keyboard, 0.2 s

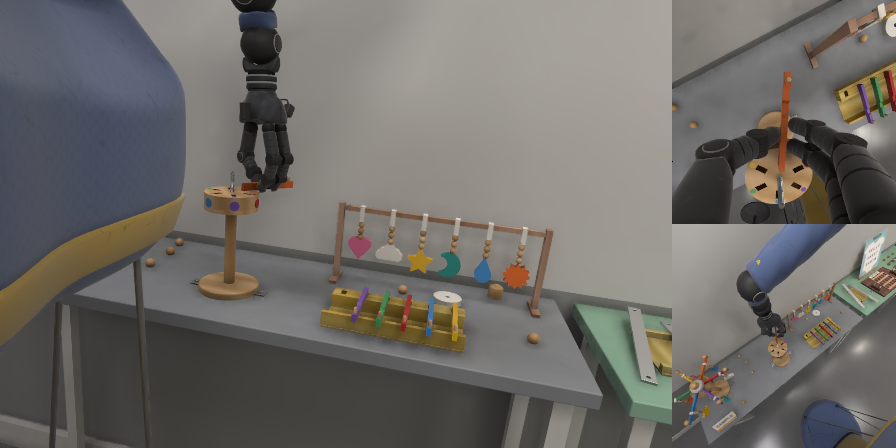R -132 188 992, 7 100 -6, 73 -10 -68, 9, tips 0 -17 175, 15 14 177, -15 14 177. Base. Camera 404, 2 26 97, 100 -9 0

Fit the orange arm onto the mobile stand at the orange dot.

> z5 thumb 0 -1 2 index 0 3 1 middle 0 3 1
